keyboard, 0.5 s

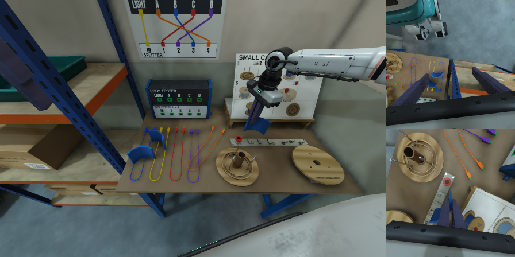R 269 398 439, 0 100 1, -28 -1 96, 6. L -307 115 154, 0 100 0, -96 0 -28, 128. Base. Camera 519, 0 72 70, 100 0 0

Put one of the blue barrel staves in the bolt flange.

R> a36 f1 s90 e39 x6
